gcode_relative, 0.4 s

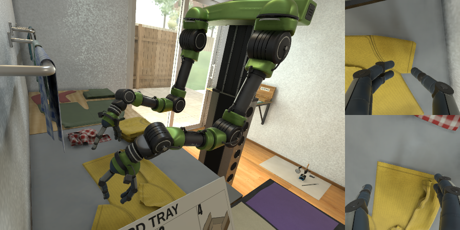R 581 -154 916, 15 0 -99, -89 -44 -14, 126, tips 0 -75 146, 12 74 146, -12 74 146. L 660 176 916, 27 0 -96, 88 -41 24, 34, tips 0 26 145, 12 -25 147, -12 -25 146. Base. Camera 821 607 1382, -59 -72 -36, -80 59 12

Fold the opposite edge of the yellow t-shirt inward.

T1 G91 G1 X5.3 Y-0.6 Z-3.6 A0.0 B0.4 C0.0 S126.1
T2 G91 G1 X5.1 Y-0.8 Z-3.5 A0.0 B0.2 C0.0 S34.2
M100 (base) 64.3 -5.8 -0.1
